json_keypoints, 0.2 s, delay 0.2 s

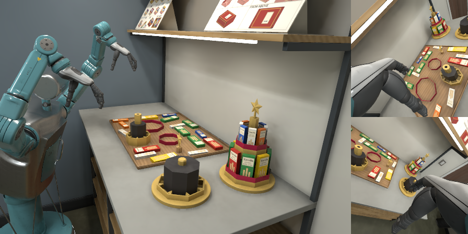R 464 -326 309, 0 0 -100, 100 0 0, 96, tips 15 -12 123, 21 106 124, 4 106 125. L 544 162 370, 0 0 -100, -100 0 0, 96, tips 15 12 123, 21 -106 124, 4 -106 125. Base. Camera 726 -1229 568, 7 94 -32, 100 -7 3
{"right": {"points": [464.1, -325.9, 428.7, 406.1, -326.0, 308.7, 522.1, -325.9, 308.7], "thumb": [15.0, -12.0, 123.1], "index": [21.2, 105.6, 124.3], "middle": [4.0, 106.3, 125.3]}, "left": {"points": [543.7, 162.2, 489.9, 485.7, 162.2, 369.9, 601.7, 162.2, 369.9], "thumb": [15.2, 12.0, 123.1], "index": [21.2, -105.7, 124.2], "middle": [4.1, -106.2, 125.3]}, "base": [0.0, 0.0, 0.000]}

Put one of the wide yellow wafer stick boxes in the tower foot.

{"right": {"points": [464.1, -325.9, 428.7, 411.4, -326.0, 308.7, 516.7, -325.9, 308.7], "thumb": [15.0, -1.0, 124.1], "index": [21.2, 94.6, 125.3], "middle": [4.0, 94.3, 125.3]}, "left": {"points": [552.5, 176.9, 468.9, 500.1, 181.6, 348.9, 605.0, 172.4, 348.9], "thumb": [15.2, 1.0, 124.1], "index": [21.2, -94.7, 125.2], "middle": [4.1, -94.1, 125.3]}}
